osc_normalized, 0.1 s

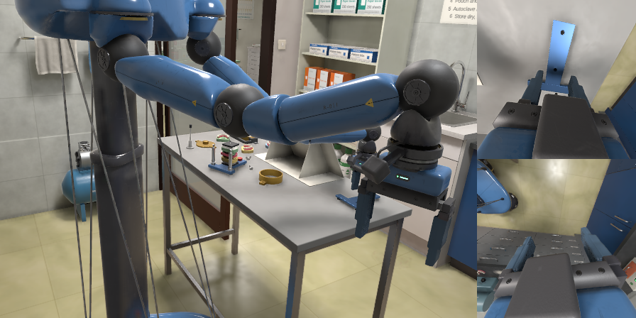R 707 -447 343, 0 0 -100, 94 -35 0, 94. L 628 424 53, 0 0 -100, 75 -66 0, 52. Base. Camera 660 -1016 648, -32 88 -34, 94 35 4

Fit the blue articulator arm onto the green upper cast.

[0.000, 0.000, 0.000, 0.000, 0.000, 0.000, -1.00, -0.005, 0.007, -0.022, 0.000, 0.000, 0.000, -0.10, 0.000, 0.000, 0.000]
